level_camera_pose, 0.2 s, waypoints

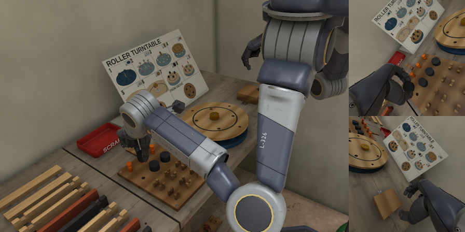R 287 479 1097, 0 100 0, -99 0 17, 42, tips 15 18 124, 24 75 125, 6 75 125, -10 40 66, -22 39 60. L -137 517 639, 0 100 0, 43 0 -90, 22, tips 14 -29 124, 23 -66 125, 7 -68 125, -10 -43 56, -22 -42 51. Base. Camera 1413, -5 53 85, 100 9 0
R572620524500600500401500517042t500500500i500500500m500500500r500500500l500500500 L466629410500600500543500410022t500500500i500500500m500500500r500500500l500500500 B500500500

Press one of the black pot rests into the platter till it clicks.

Rt499500500i500499500 L474626420500600500543500410007t505459480i497522491m498523489l501501501
